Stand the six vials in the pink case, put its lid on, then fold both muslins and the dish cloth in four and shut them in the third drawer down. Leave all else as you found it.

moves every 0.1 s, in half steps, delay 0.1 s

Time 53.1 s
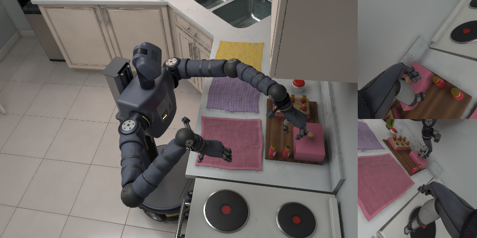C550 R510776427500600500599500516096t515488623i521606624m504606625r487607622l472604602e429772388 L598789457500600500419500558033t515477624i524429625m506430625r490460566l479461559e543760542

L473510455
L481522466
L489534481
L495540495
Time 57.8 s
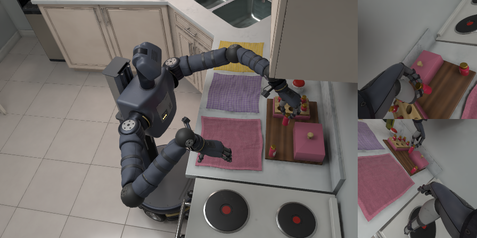C550 R510776427500600500599500516096t515488623i521606624m504606625r487607622l472604602e429772388 L598783483500600499419500558012t515468624i523441625m506441625r490458556l478458551e548759567

L533500560
L533500560
L533498560
L533498560e497500535
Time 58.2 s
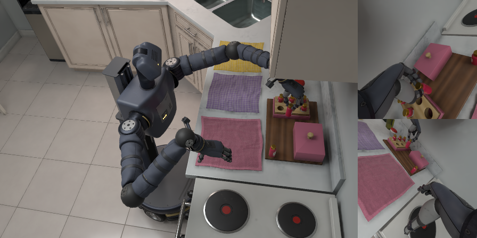C550 R510777427500600500599500516096t515488623i521606624m504606625r487607622l472604602e429772388 L605783497500600500419500558012t515468624i523441625m506441625r490458556l478458551e549761576

L535500560
L530504550
L522512537
L511516521
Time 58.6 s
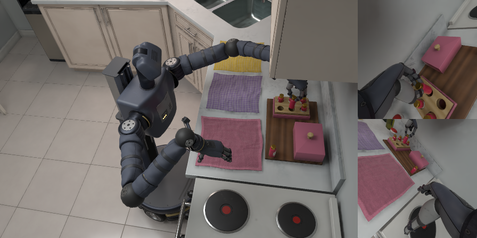C550 R510776427500600500599500516096t515488623i521606624m504606625r487607622l472604602e429772388 L612783508500600500419500558012t515468624i523441625m506441625r490458556l478458551e548762583

L503520508
L500514502
L500506500
hold
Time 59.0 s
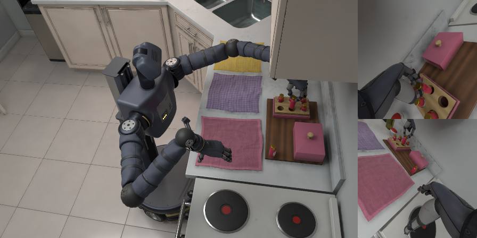C550 R510777427500600500599500516096t515488623i521606624m504606625r487607622l472604602e429772388 L613787510500600500419500558012t515468624i523441625m506441625r490458556l478458551e548764586

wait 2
L498500498
L497504494
L497506494
L500506498
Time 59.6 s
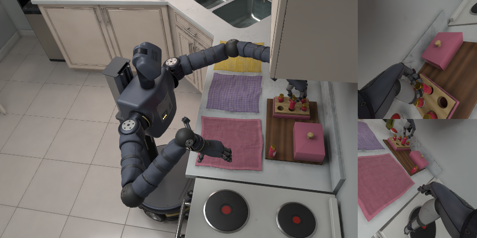C550 R510776427500600500599500516096t515488623i521606624m504606625r487607622l472604602e429772388 L612788509500600500419500558012t515468624i523441625m506441625r490458556l478458551e548764585

L500508500
L500510502i499511496m500508497r500499500
L500510500
L500510500
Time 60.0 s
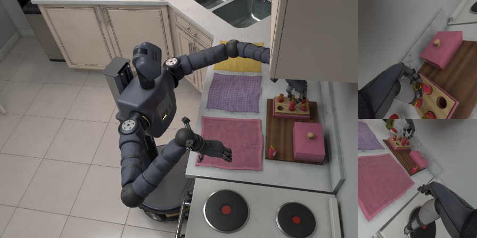C550 R510777427500600500599500516096t515488623i521606624m504606625r487607622l472604602e429772388 L613790509500600500419500558012t515468624i524441625m506441625r490457556l478458551e548765586

L500510500
L500510500
L498512500
L498512500
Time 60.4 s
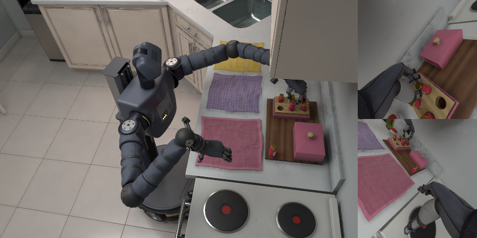C550 R510777427500600500599500516096t515488623i521606624m504606625r487607622l472604602e429772388 L613792509500600500419500558012t514468624i524441625m506441625r490457556l478458551e548766586

L500510500
L500510500
L500512500
L500512500
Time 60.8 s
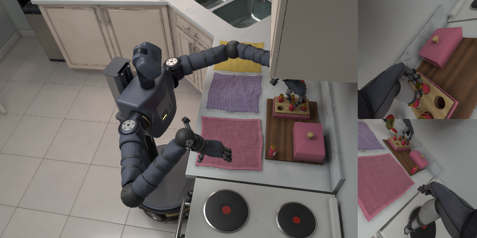C550 R510777427500600500599500516096t515488623i521606624m504606625r487607622l472604602e429772388 L613794509500600500419500558012t514468624i524441625m506441625r490457556l478458551e548768587

L500510500
L498510500
L498510500
L500508500
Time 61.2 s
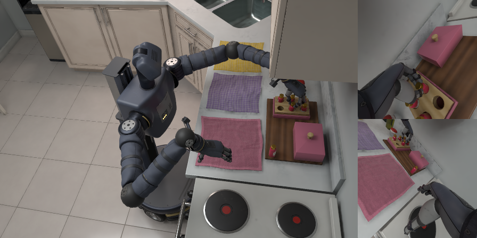C550 R510777427500600500599500516096t515488623i521606624m504606625r487607622l472604602e429772388 L612797509500600500419500558012t514468624i524441625m506441625r490457556l478458551e549769587

L500504502
hold
L500502500
Lt503482494m500510496
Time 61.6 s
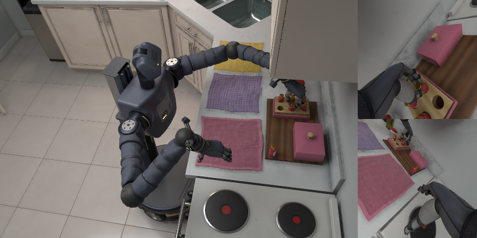C550 R510776427500600500599500516096t515488623i521606624m504606625r487607622l472604602e429772388 L613798509500600500419500558012t514468624i524441625m506441625r490457556l478458551e549770588

hold
Lt502488497i498507498m500506498
Lt500497499i499502499m500501499
Lt499501500i500499500m500499500
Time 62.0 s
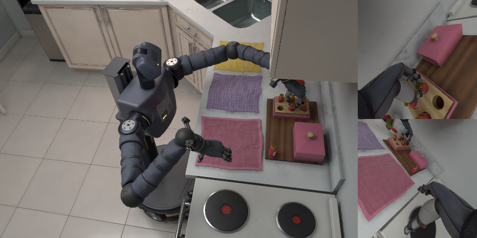C550 R510776427500600500599500516096t515488623i521606624m504606625r487607622l472604602e429772388 L613798509500600500419500558013t515469624i524441625m506441625r490457556l478458551e549770588

Lt499502500i500497500m500497500
Lt500503500i500496500m500496500
Lt500505500i500493500m500493500r500500501l500500501
Lt500508500i500491500m500490500r500502503l500501503
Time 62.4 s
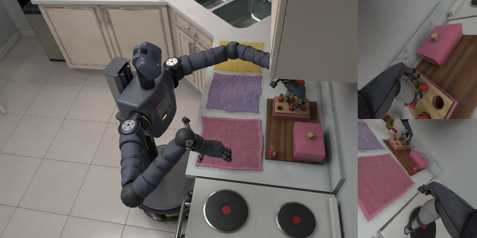C550 R510777427500600500599500516096t515488623i521606624m504606625r487607622l472604602e429772388 L613798509500600500419500558020t514472624i524437625m506437625r490457556l478458551e549770588

Lt500505500r500503504l501503504
Lt501502500r500503504l500501504
Lr500501505l500501502
Li500499500r500500504l500500502
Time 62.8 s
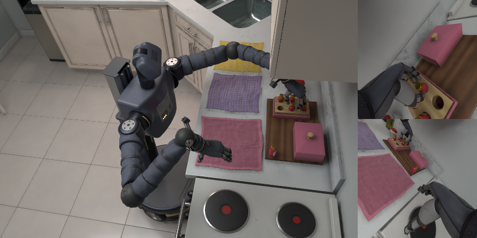C550 R510776427500600500599500516096t515488623i521606624m504606625r487607622l472604602e429772388 L613798509500600500419500558034t515478624i524429625m506428625r490460561l478460555e549770587

Lr500499503
Lr500500502l501500502
Lr500500502
Ll500500502
L500496500l500500502
L500484500
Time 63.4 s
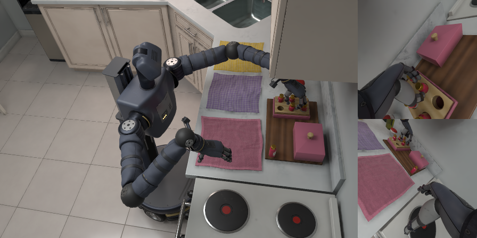C550 R510777427500600500599500516096t515488623i521606624m504606625r487607622l472604602e429772388 L613798509500600500419500558034t515478624i524429625m506428625r490460566l479461558e549770588

L498472498e497480496
L495460495
L492458489502500500500
L484472472
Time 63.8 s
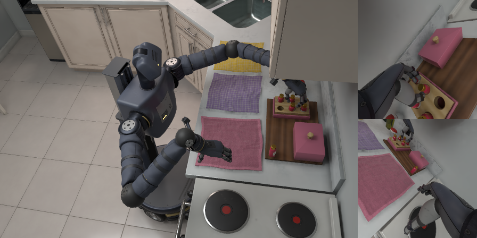C550 R510777427500600500599500516096t515488623i521606624m504606625r487607622l472604602e429772388 L612793509500600500419500558034t515478624i524429625m506428625r490460566l479461559e548766586

L476488459
L471496452
L468498450
L468500448
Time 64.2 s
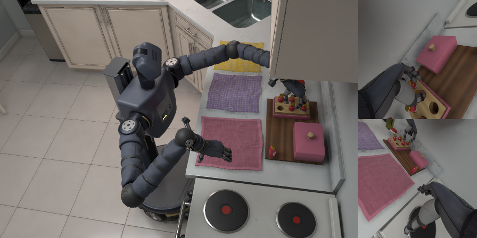C550 R510777427500600500599500516096t515488623i521606624m504606625r487607622l472604602e429772388 L608789501500600500419500558034t515478624i524429625m506428625r490460566l479461559e549764581

L468500450
L468502450e498490474
L470502450
L470500450
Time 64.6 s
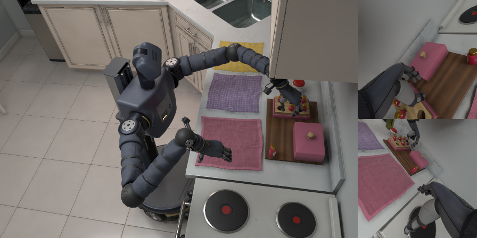C550 R510777427500600500599500516096t515488623i521606624m504606625r487607622l472604602e429772388 L601789490500600500419500558034t515478624i524429625m506428625r490460566l479461559e549763575

L468500448
L468500448
L468500450
L468500450
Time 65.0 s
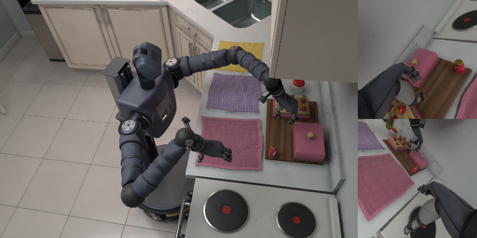C550 R510777427500600500599500516096t515488623i521606624m504606625r487607622l472604602e429772388 L594789479500600500419500558034t515478624i524429625m506428625r490460566l479461559e549761567

L470500450
L470500450e492490459
L468500450e490488461
L468500448
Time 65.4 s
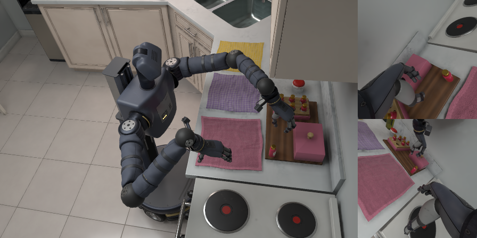C550 R510776427500600500599500516096t515488623i521606624m504606625r487607622l472604602e429772388 L588789468500600501419500558034t515478624i524429625m506428625r490460566l479461559e547760558

L468500448
L468502450
L471506454
L478516463
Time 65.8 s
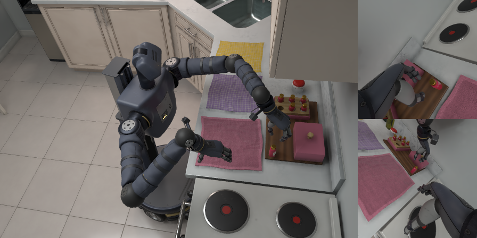C550 R510777427500600500599500516096t515488623i521606624m504606625r487607622l472604602e429772388 L581789456500600501419499558034t515478624i524429625m506428625r490460566l479461559e545759548

L486528476
L495538491
L498538498
L500530502
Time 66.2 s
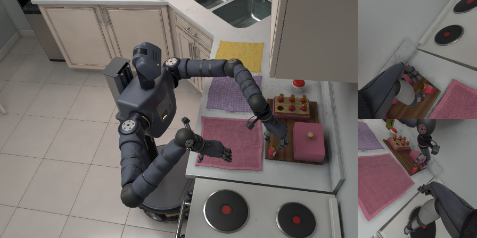C550 R510777427500600500599500516096t515488623i521606624m504606625r487607622l472604602e429772388 L577795451500600501419500558034t515478624i524429625m506428625r490460566l479461559e544762543

L500520500
L500508500e500500502
Le499494504
hold
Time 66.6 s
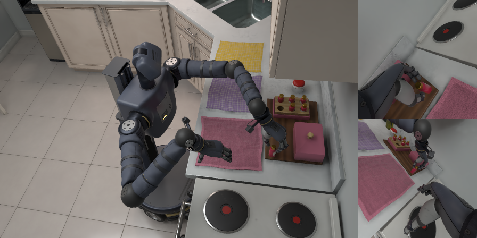C550 R510777427500600500599500516096t515488623i521606624m504606625r487607622l472604602e429772388 L578800451500600500419500558034t515478624i524429625m506428625r490460566l479461559e545764544

hold
Lt500496500i499504500m500505500
hold
Li500504500m500505500
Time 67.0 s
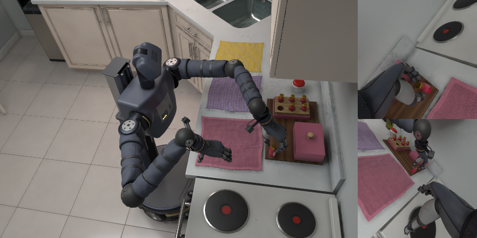C550 R510776427500600500599500516096t515488623i521606624m504606625r487607622l472604602e429772388 L578799451500600500419500558030t515476624i524431625m506431625r490460566l479461559e545763544

Lt500497500i500504500m500505500
Lt500497500i500504500m500505500
Lt500497500i500504500m500505500
Lt500497500i500504500m500505500
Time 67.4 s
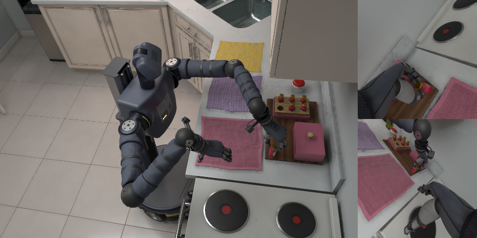C550 R510777427500600500599500516096t515488623i521606624m504606625r487607622l472604602e429772388 L578799451500600500419500558021t515472624i524436625m506437625r490460566l479461559e545763544

Lt500497500i500504500m500505500
Lt500496500i500504500m500505500
Lt500501500i500505500m500500499
Lt500495498i500502499m500503498
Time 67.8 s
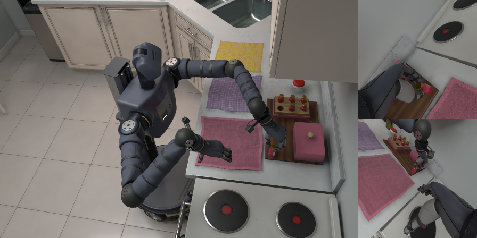C550 R510777427500600500599500516096t515488623i521606624m504606625r487607622l472604602e429772388 L578799451500600500419500558015t515471625i524440625m506441626r490460566l479461559e545763544

Lt501487496i499504498m500506497r500500497l500500498
Lt501482495i499505498m500507497l501500497
Lt501486496m500506498r500500497
Lt501487497r500500497l501499498
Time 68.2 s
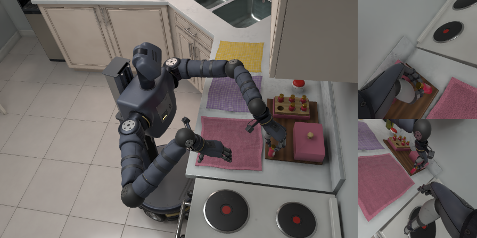C550 R510777427500600500599500516096t515488623i521606624m504606625r487607622l472604602e429772388 L578799451500600500419500558013t516469624i524440625m506441625r490460563l479461557e545763544

Lt501488497l500500498
Lr500500497l500500498
hold
Lr500500497l500499498
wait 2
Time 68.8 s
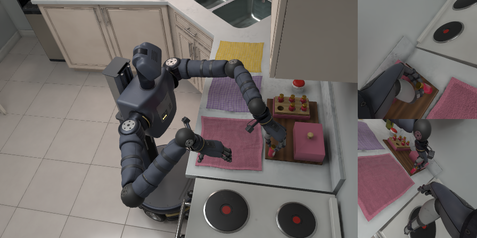C550 R510777427500600500599500516096t515488623i521606624m504606625r487607622l472604602e429772388 L578799451500600500419500558013t516469624i524440625m507441625r491460559l479460553e545763544

L500486500r499499498l500499498
L500470500
L500450500
L498438502r500498499l500499499
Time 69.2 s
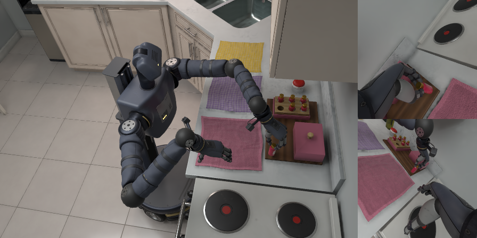C550 R510777427500600500599500516096t515488623i521606624m504606625r487607622l472604602e429772388 L578795451500600501419499558013t516469624i524440625m507442625r490459557l478459551e544762544

L502440512
L508456525t501487496i498507497m499507497
L519474544t501485495i498508497m499508496r500499500
L523490557t501483494i498509497m499509496e514494557
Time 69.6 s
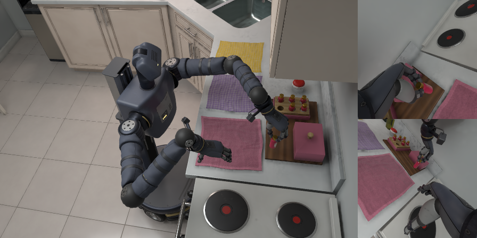C550 R509777427500600500599500516096t515488623i521606624m504606625r487607622l472604602e429772388 L579784454500600500419500558013t516469624i524440625m506442625r490458556l478458551e543757544

L523498563t502482494
L522498566
L521498564t501483494
L523498563
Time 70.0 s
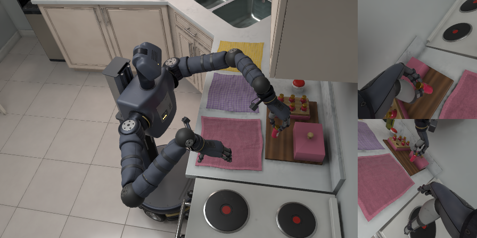C550 R510777427500600500599500516096t515488623i521606624m504606625r487607622l472604602e429772388 L584783468500600500419500558012t516468624i524439625m506442625r490457556l478458551e546757557

L524500565500500500500
L524500565
L523498563e502502554
L523498563
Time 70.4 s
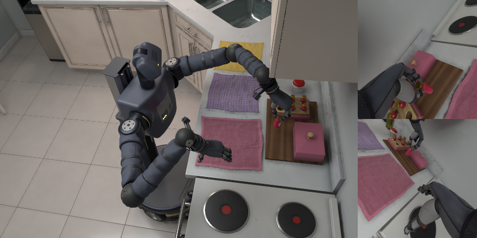C550 R510777427500600500599500516096t515488623i521606624m504606625r487607622l472604602e429772388 L589783482500600500419500558012t516468624i524439625m506442625r490457556l478458551e548759569

L521498564
L522498566
L524498565
L523500563
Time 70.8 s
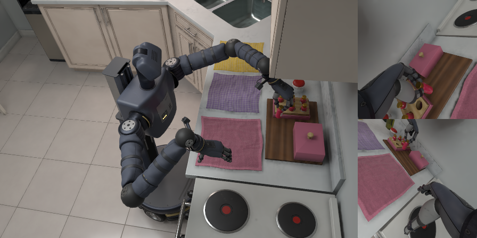C550 R510777427500600500599500516096t515488623i521606624m504606625r487607622l472604602e429772388 L594783496500600500419500558012t516468624i524439625m506442625r490457556l478458551e548760581

L523500563i498510496
L521500560e491504546
L517506548
L511512533
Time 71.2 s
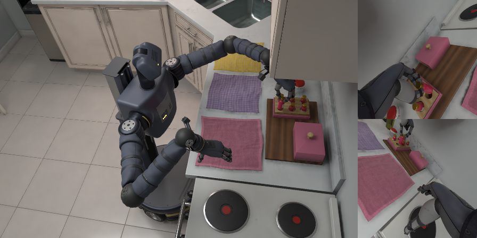C550 R510776427500600500599500516096t515488623i521606624m504606625r487607622l472604602e429772388 L599783509500600500419500558012t516468624i523439625m506442625r490457556l478458551e547762591

L506518515
L503518506
L500512500
hold
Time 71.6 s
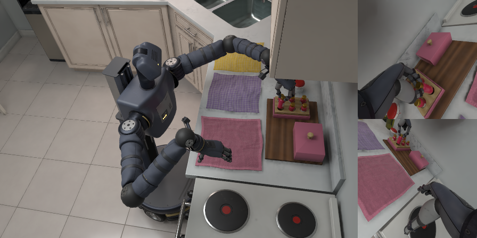C550 R510777427500600500599500516096t515488623i521606624m504606625r487607622l472604602e429772388 L600787512500600500419500558012t516468624i523439625m506442625r490457556l478458551e546764595

Lt500483495m500508497
hold
hold
L502502502
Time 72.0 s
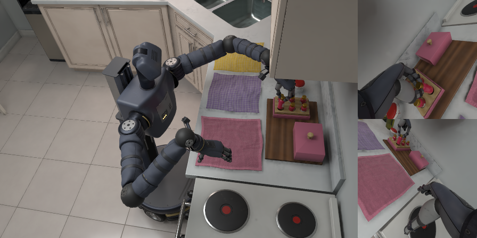C550 R510777427500600500599500516096t515488623i521606624m504606625r487607622l472604602e429772388 L600787512500600500419500558012t515468624i523440625m506442625r490457556l478458551e546765595

L502504502
L502506502
L502508502
L500508500
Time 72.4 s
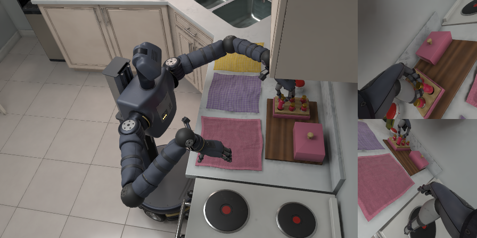C550 R510777427500600500599500516096t515488623i521606624m504606625r487607622l472604602e429772388 L600788513500600500419500558012t515468624i523440625m506442625r490457556l478458551e546765595

L500510500
L500510500
L500512500
L500512500
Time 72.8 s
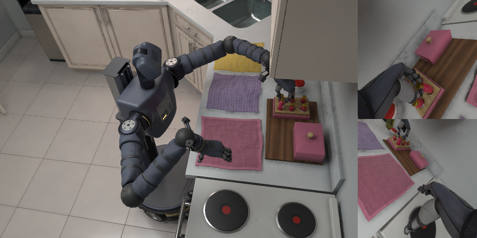C550 R510777427500600500599500516096t515488623i521606624m504606625r487607622l472604602e429772388 L600790512500600500419500558012t515468624i523440625m506442625r490457556l478458551e546766595

L500512502
L498510502
L498510500
L500510500
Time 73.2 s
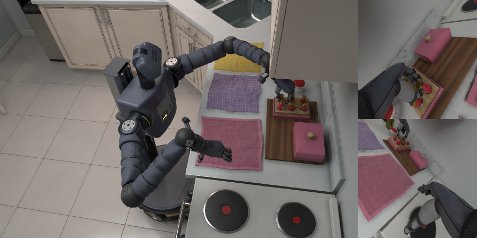C550 R510777427500600500599500516096t515488623i521606624m504606625r487607622l472604602e429772388 L600793513500600500419500558012t515468624i523440625m506442625r490457556l478458551e546767596

L500510500
L500512500
L500512500
L500510500
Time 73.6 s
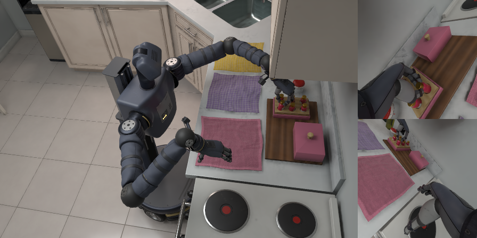C550 R510777427500600500599500516096t515488623i521606624m504606625r487607622l472604602e429772388 L600796513500600500419500558012t515468624i523440625m506442625r490457556l478458551e546768597

L500510500
L500508500
L498506500
hold
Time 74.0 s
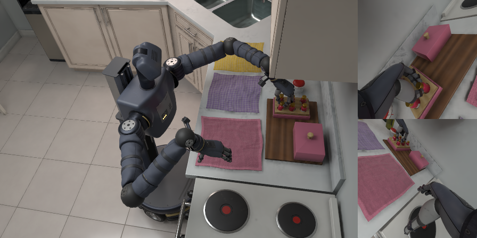C550 R510777427500600500599500516096t515488623i521606624m504606625r487607622l472604602e429772388 L600798513500600500419500558012t515468624i523440625m506442625r490457556l478458551e546770597

L500502500
Lt500482494m500508496
hold
Lt500486495i499508497m500506497
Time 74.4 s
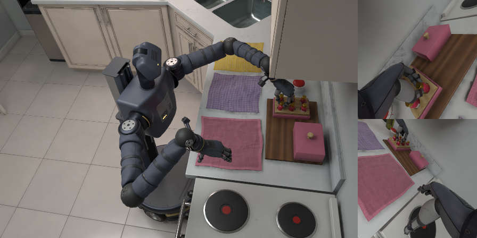C550 R510777427500600500599500516096t515488623i521606624m504606625r487607622l472604602e429772388 L600798513500600500419500558012t515468624i523440625m506442625r490457556l478458551e546770597

Lt500495498i500503499m500503499
L500502500t500501500i500499500m500499500
Lt500502500i500498500m500498500
Lt500503500i499496500m500497500
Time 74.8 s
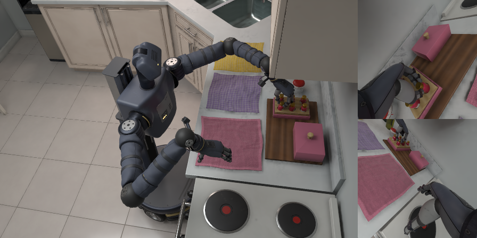C550 R510777427500600500599500516096t515488623i521606624m504606625r487607622l472604602e429772388 L600798513500600500419500558015t515470624i524439625m506441625r490457556l478458551e546770597

Lt500504500i500496500m500496500
Lt500509500i500490500m500487500r500501502l500501501
Lt500507500r500502506l501503503
Lr500501504l500502504
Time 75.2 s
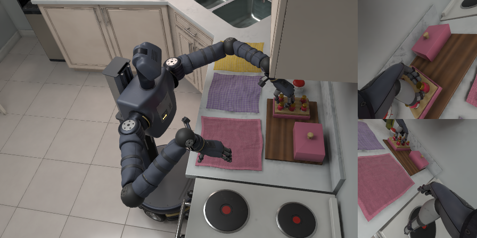C550 R510777427500600500599500516096t515488623i521606624m504606625r487607622l472604602e429772388 L600798513500600500419500558030t515477624i524431625m506432625r490458557l478459551e546770597

Lr500501503l501501506
Lm500498500r500502504
Ll501501504
Lm501498500l500500502
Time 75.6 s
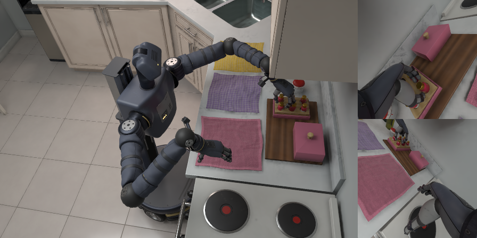C550 R510776427500600500599500516096t515488623i521606624m504606625r487607622l472604602e429772388 L600798513500600500419500558037t515480624i524428625m506428625r490460563l479460558e546770597

Lm501498501r500500502
Lr500499501l500500501
L500498500r500499501
L500488500
L500476500
L500462498m499500500e499476492
